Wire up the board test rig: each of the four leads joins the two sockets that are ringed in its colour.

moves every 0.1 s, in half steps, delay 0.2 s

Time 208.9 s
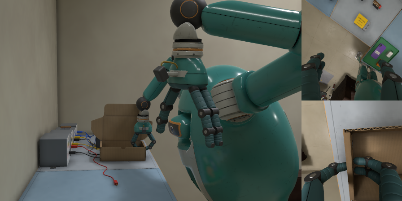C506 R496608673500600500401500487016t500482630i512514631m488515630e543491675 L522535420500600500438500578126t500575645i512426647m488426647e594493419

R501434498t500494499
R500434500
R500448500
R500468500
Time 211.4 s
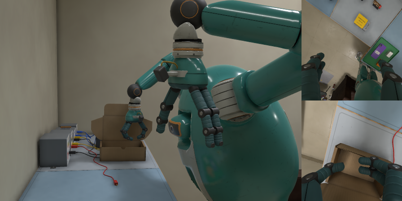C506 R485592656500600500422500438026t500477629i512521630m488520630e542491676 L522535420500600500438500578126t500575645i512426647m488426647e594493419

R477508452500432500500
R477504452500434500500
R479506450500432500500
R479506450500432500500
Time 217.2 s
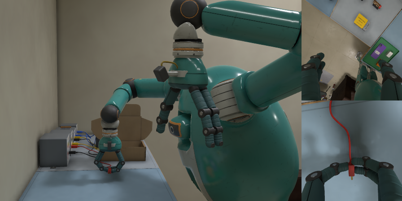C506 R464608590500600500600500494005t500487629i512507629m488511631e485529659 L522535420500600500438500578126t500575645i512426647m488426647e594494419

R459488563500564500500t500524481
R459492563502564501500
R457492562502562501500
R457494562500562500500
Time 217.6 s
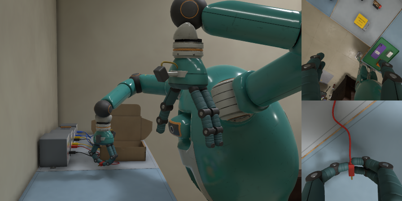C506 R455605603500600500586500449005t500487630i512507630m488511631e491523664 L522535420500600500438500578126t500575645i512426647m488426647e594493419

R460496561500562500500
R460498561501562503500
R458500561501562503500
R457500562500562500500
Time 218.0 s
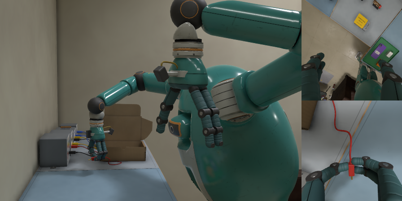C506 R446604617500600500553500415005t500487630i512507630m488511631e495522668 L522535420500600500438500578126t500575645i512426647m488426647e594493419

R454502565500554500500
R453508563502542501500e495498496
R452512560502524501500e492506494
R452512554e487512490
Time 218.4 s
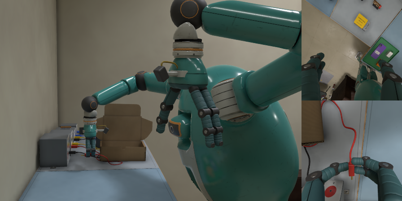C506 R436605630500600500516500401005t500487630i512507630m488511631e496521668 L522535420500600500438500578126t500575645i512426647m488426647e594493419

R464514541
R470510525
R487516512
R491506505
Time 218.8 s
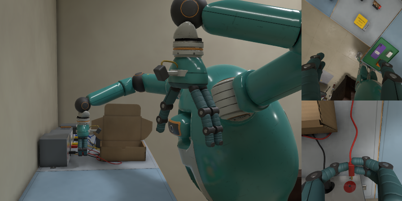C506 R428608639500600500513500401005t500487630i512507630m488511631e493524666 L522535420500600500438500578126t500575645i512426647m488426647e594493419

R495502502
hold
hold
hold
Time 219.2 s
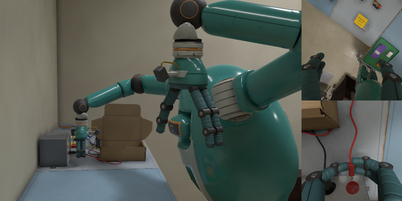C506 R426609640500600500513500401005t500487630i512507630m488511631e492525665 L522535420500600500438500578126t500575645i512426647m488426647e594493419

hold
R496500500499500502500
R490500498498500504500
R486500498500498506500
R484500498
R484500498
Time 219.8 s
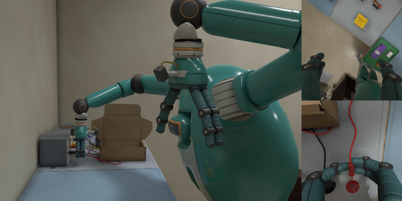C506 R425609640498600500513500401005t500487630i512507630m488511631e492525665 L522535420500600500438500578126t500575645i512426647m488426647e594493419

R484500496499500502500
R484500498
R484500498
R482500497
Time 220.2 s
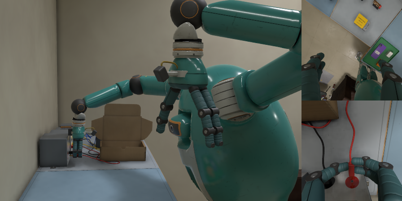C506 R421609639496600500514500401005t500487630i512507630m488511631e490527664 L522535420500600500438500578126t500575645i512426647m488426647e594493419

R482498497
R477496497
R477498497
R474498496
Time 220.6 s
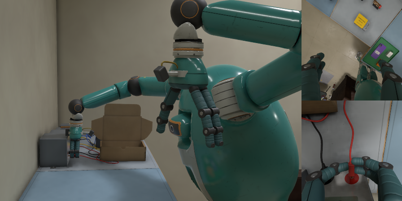C506 R418609639497600500514500401005t500487630i512507630m488511631e488528661 L522535420500600500438500578126t500575645i512426647m488426647e594493419

R470496494
R470498494
R472498495
hold
